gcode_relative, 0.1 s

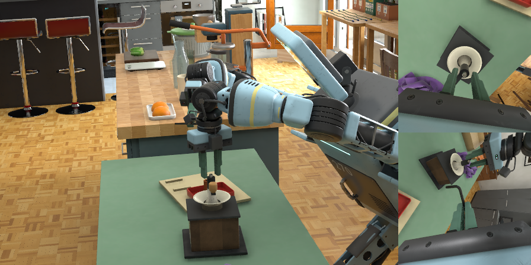R 576 -176 1069, 47 71 -52, 28 44 85, 4. L 615 61 994, 0 -1 -100, -100 -6 0, 30. Base. Camera 1257 1610 1626, -35 -89 -30, -92 38 -4

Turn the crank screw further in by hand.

T1 G91 G1 X0.0 Y0.0 Z0.0 A0.0 B0.0 C0.0 S0.0
T2 G91 G1 X0.0 Y0.0 Z-0.5 A0.0 B0.0 C6.5 S0.0
